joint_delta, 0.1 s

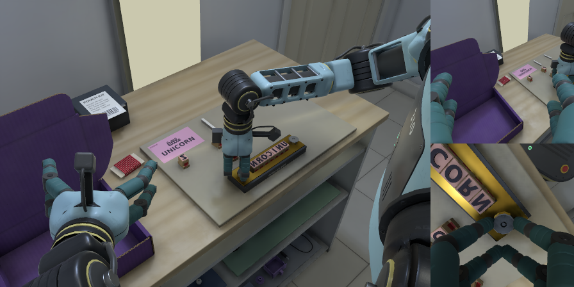R joints 31 39 -51 110 -132 98 115, 406 -165 51, 0 0 -100, -45 89 0, 19, tips 18 -16 131, 19 19 130, -19 5 127, -19 -5 127. L joints -1 49 8 131 -91 55 -125, 466 165 319, 54 -77 -34, -83 -54 -12, 112, tips 19 66 131, 19 -66 131, -19 -66 131, -19 66 131. Torso joints 707. Base. Camera 172 415 720, 32 -65 -68, -89 -45 1

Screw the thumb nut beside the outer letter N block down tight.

R500499501500500502504501t500498500i500502500m500502500r500498500 B500500500
